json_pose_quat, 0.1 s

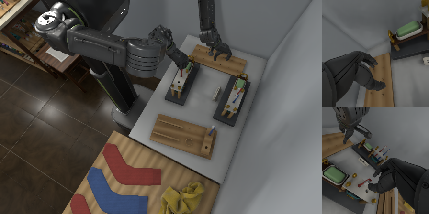R 397 64 225, 2 0 -100, 100 4 2, 12, tips 13 22 104, 13 56 105, 5 37 62, -8 34 56, -18 33 50. L 555 269 122, 0 0 -100, -87 -50 0, 50, tips 12 -8 105, 20 -71 105, 5 -71 106, -8 -34 55, -18 -32 50. Base. Camera 613 -443 978, -25 32 -92, 88 46 -8
{"right": {"position": [0.397, 0.064, 0.225], "rotation": [0.009, 0.694, 0.720, 0.007], "gripper": 0.012, "thumb": [0.013, 0.022, 0.104], "index": [0.013, 0.056, 0.105], "middle": [0.005, 0.037, 0.062], "ring": [-0.008, 0.034, 0.056], "little": [-0.018, 0.033, 0.050]}, "left": {"position": [0.555, 0.269, 0.122], "rotation": [0.000, 0.865, -0.502, 0.003], "gripper": 0.050, "thumb": [0.012, -0.008, 0.105], "index": [0.020, -0.071, 0.105], "middle": [0.005, -0.071, 0.106], "ring": [-0.008, -0.034, 0.055], "little": [-0.018, -0.032, 0.050]}, "base": [0.000, 0.000, 0.000]}

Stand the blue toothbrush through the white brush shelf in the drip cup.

{"right": {"position": [0.416, 0.049, 0.235], "rotation": [0.009, 0.694, 0.720, 0.006], "thumb": [0.012, 0.022, 0.105], "middle": [0.005, 0.036, 0.061], "ring": [-0.008, 0.034, 0.055]}, "left": {"position": [0.554, 0.269, 0.122], "thumb": [0.013, -0.008, 0.104]}}
